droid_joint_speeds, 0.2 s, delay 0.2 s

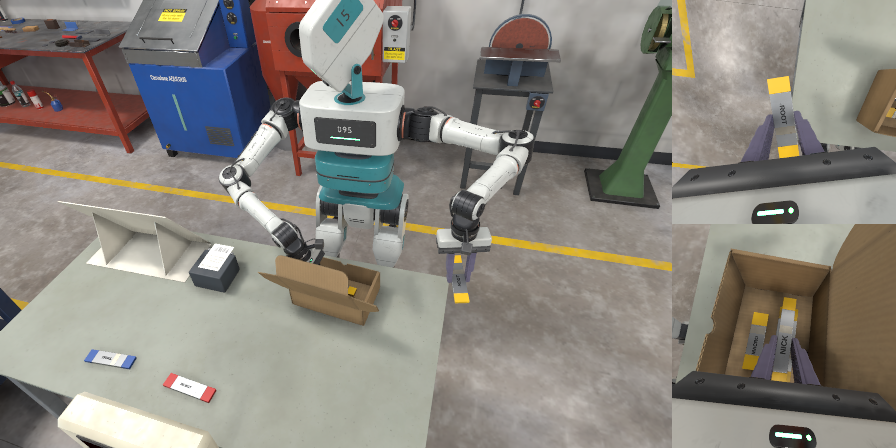R joints 70 20 -84 78 -93 58 -32, 523 38 830, 6 50 -87, 99 -11 0, 26. L joints 104 64 -103 91 -86 91 40, 477 406 963, 0 4 -100, 24 -97 -4, 38. Torso joints 365. Base. Camera 1287 347 1869, -70 -25 -67, -28 96 -7

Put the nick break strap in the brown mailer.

[0.08, 0.03, 0.02, 0.09, 0.02, 0.07, 0.07, 0.72, -0.10, -0.34, 0.05, 0.26, 0.10, -0.22, -0.74, 0.78, 0.003, 0.000, 0.000, 0.00]
